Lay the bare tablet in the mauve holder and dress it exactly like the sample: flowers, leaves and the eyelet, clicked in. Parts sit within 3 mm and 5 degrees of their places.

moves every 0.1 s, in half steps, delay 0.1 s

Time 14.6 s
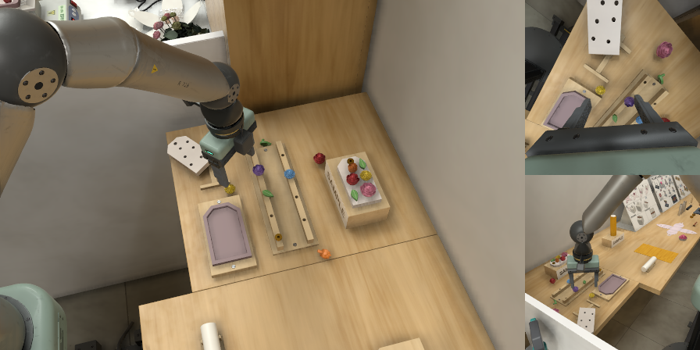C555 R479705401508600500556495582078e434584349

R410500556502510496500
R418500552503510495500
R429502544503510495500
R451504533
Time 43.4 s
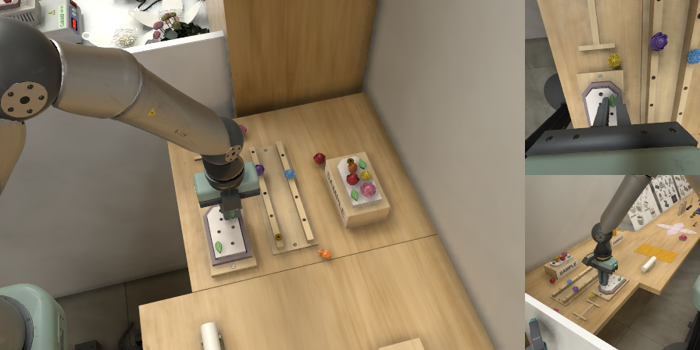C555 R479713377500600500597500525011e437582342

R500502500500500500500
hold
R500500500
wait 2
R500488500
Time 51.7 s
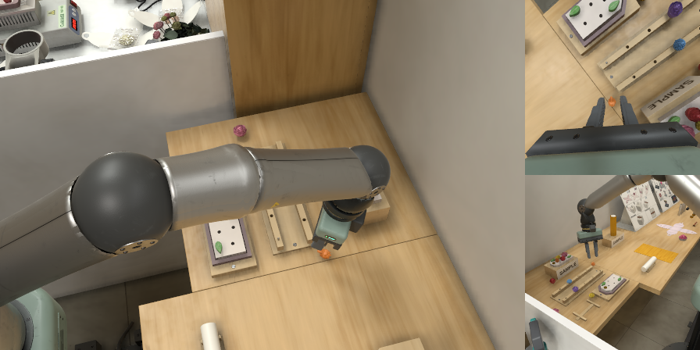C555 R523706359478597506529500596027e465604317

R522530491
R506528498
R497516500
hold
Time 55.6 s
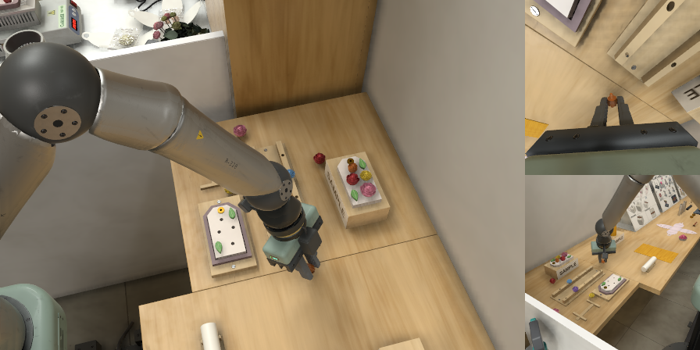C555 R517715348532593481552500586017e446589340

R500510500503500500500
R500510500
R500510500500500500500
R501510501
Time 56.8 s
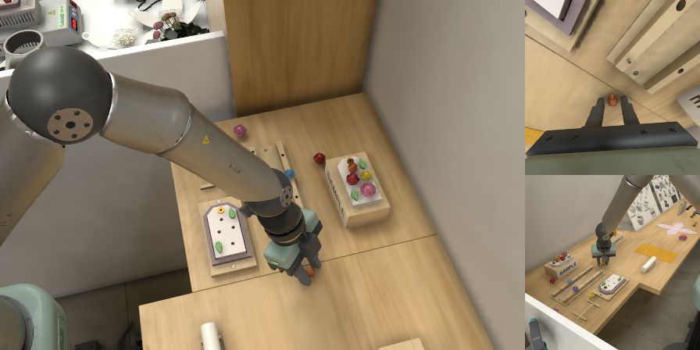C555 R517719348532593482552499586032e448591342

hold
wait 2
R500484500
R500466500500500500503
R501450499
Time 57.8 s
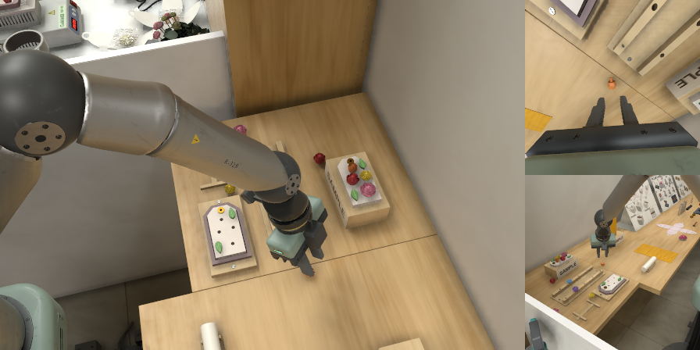C555 R518707348524596485552500585027e446585331

R510496496540496566500
R510506496542498565500
R504518499535498554500
R497528503523498535500
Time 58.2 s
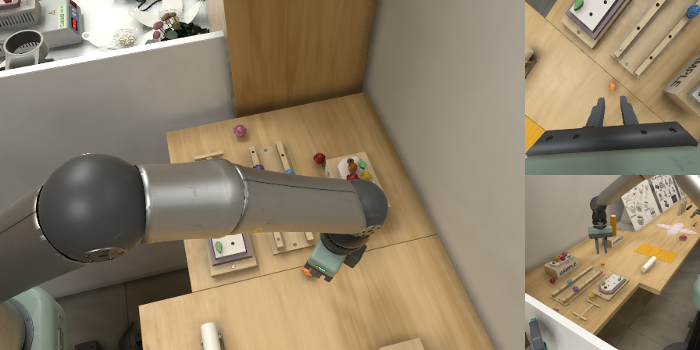C555 R520705346477597512550501586027e463600310

R491532505510500518500
R491526505
R496512504500500500500
hold
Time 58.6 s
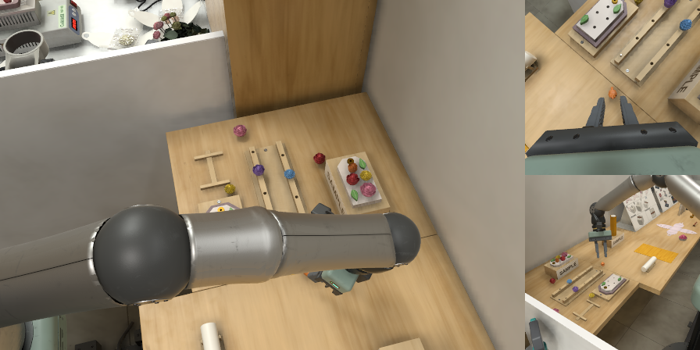C555 R519711347461590522550500587027e470612307

hold
hold
R496512501
R491522505
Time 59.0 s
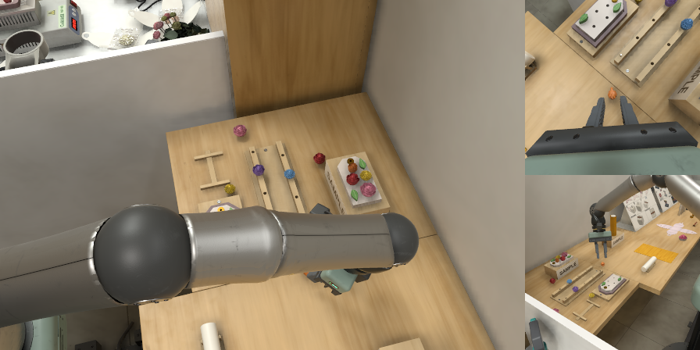C555 R519711347462590522550500587027e470611307

R490524506
R491522505
R493520504
R493518504
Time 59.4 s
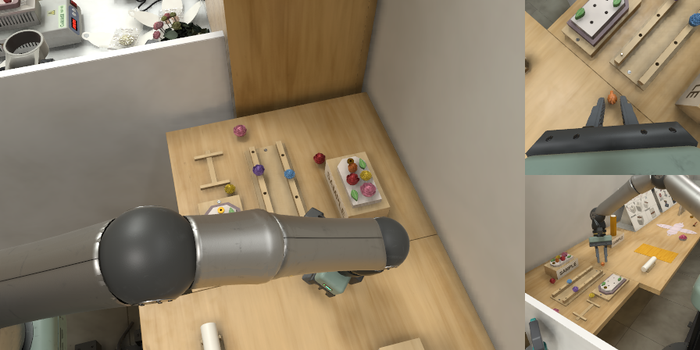C555 R517717349462590522550500587027e470613307

hold
hold
R500500500500500500481
hold
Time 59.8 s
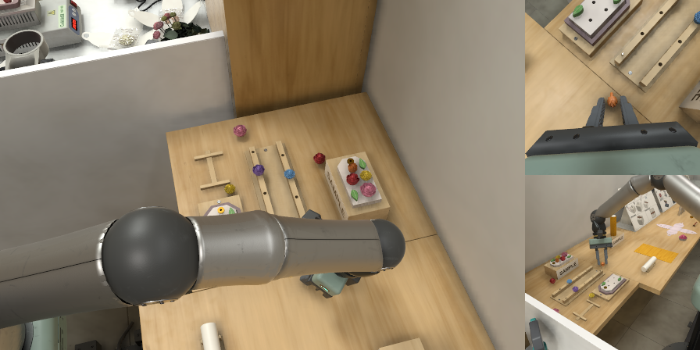C555 R516719349462590522550500587027e471614307

hold
hold
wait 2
R500484500
R499464501
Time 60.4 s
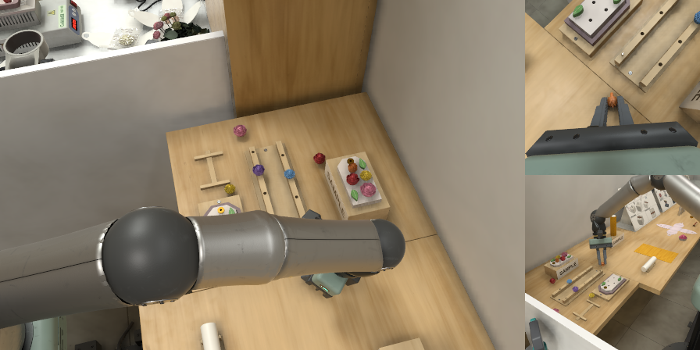C555 R516718349461590522550500587017e471614307

R491448505
R479444513498502494500
R463456522480502475500
R450472531464502454500
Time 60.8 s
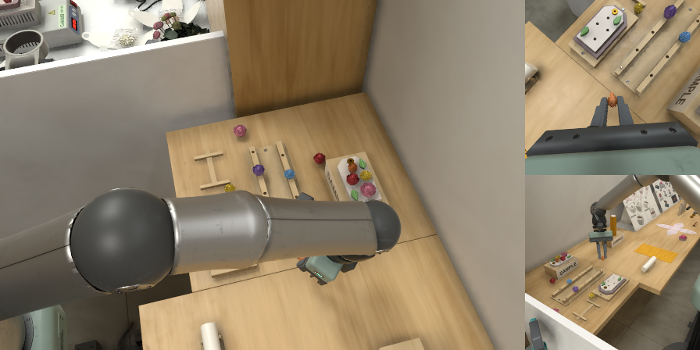C555 R513708351466592520551500586017e466605307

R437486540458504444500
R431494543459504442500e393416608
R432498541462504445500e402444603
R435500539465504448500e413468601
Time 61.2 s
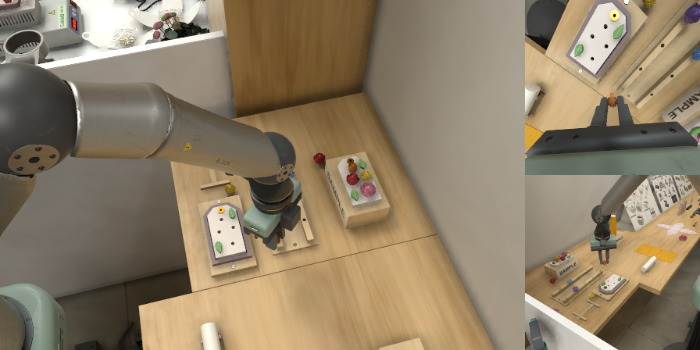C555 R499705360507599491554504584017e445583327

R437500540466502450500e422486599
R438500542467502451500e435502595
R441500539468504449500e449520596
R446504535465504446500e454540608
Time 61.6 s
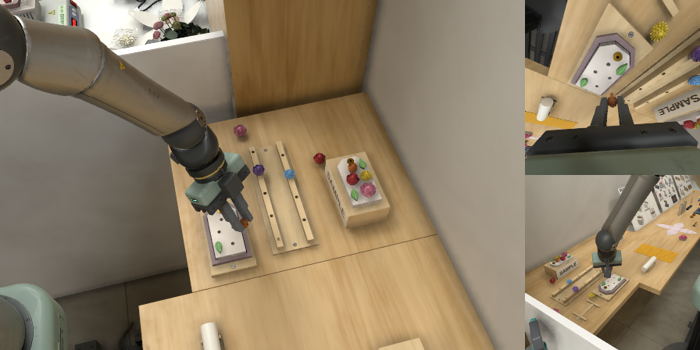C555 R485705368542585467557503582017e428579348

R454506533469502450500
R467512524482502471500
R479516513494500490500
R490510504499500499500
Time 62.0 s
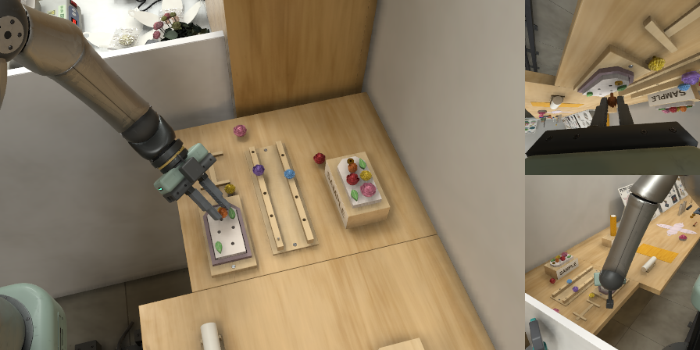C555 R476707374563562454559501581017e419588367

hold
hold
hold
R500504500
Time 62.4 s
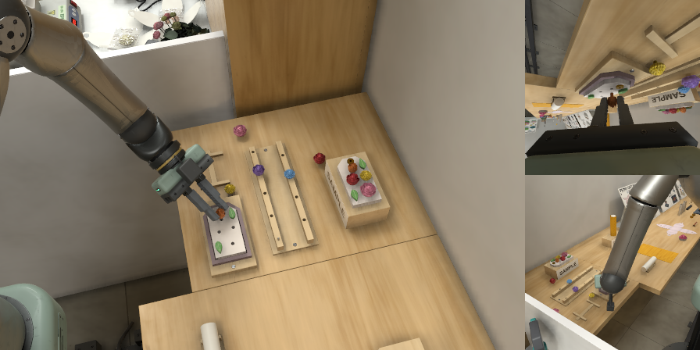C555 R475707374563562453559501581017e419589369

R500508500501500499500
R500510500
R500508500
R501506501
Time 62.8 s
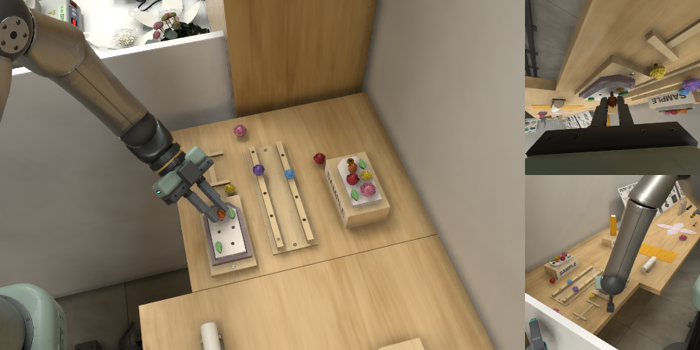C555 R475709374564562454559500581017e419590370

R500506500
R500506500
R500506500
hold
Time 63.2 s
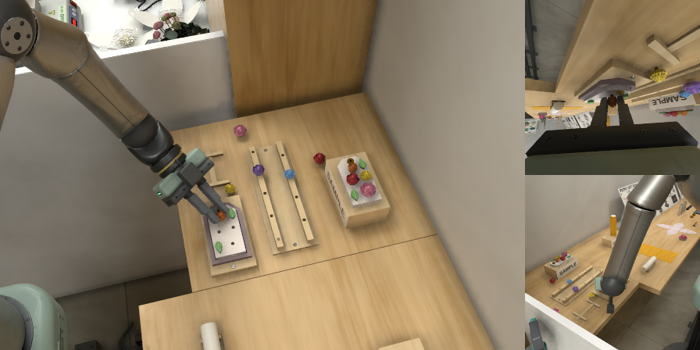C555 R475710375564562454559500581017e419591371

hold
R500500500500500500514
R500500500500500500507
hold
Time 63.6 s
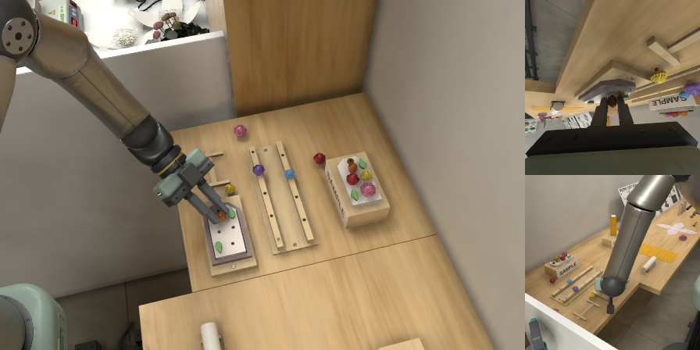C555 R475711375564562454559500581030e419591371

hold
hold
hold
R500486503
R500474506504502502507
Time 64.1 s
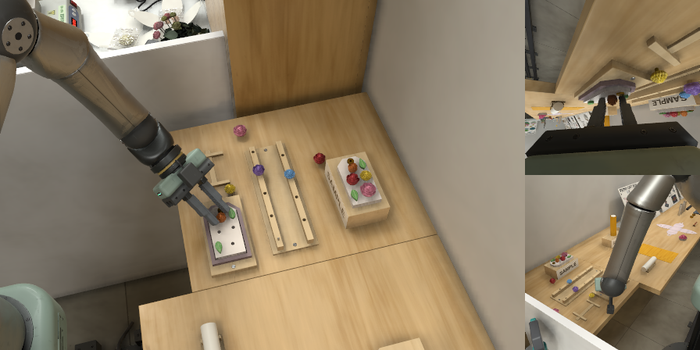C555 R475710375564562454559500581024e419591371

R502474517519508512500
R504480529537516523500
R506488540549524531500
R506496548553530539500
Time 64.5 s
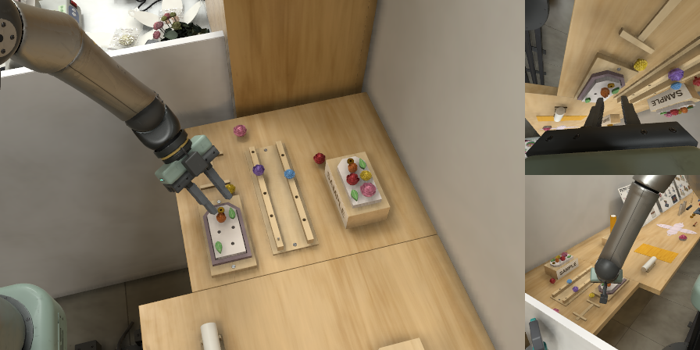C555 R475705379551577462566492574031e420584362

R508500551553534544500
R507500550551536546500e572502425
R506504546544534544500e578516431
R506510537536530540500
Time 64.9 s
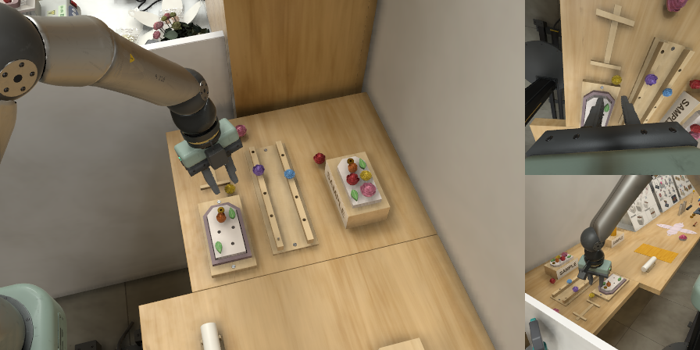C555 R477705390516598488586493551031e432581347

R503520524523518525500
R501526513
R498518507
hold
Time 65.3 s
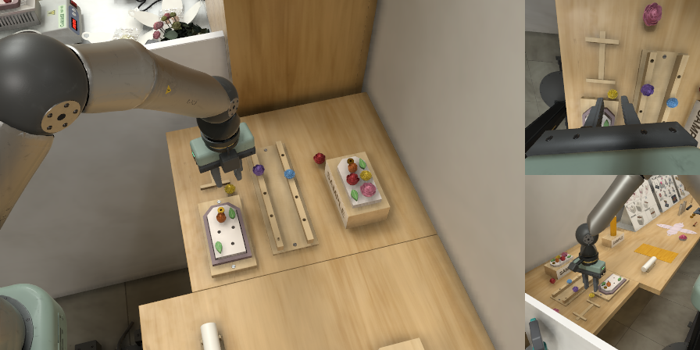C555 R477709395500600500591500540031e443586341

hold
hold
R500512500
R500522500
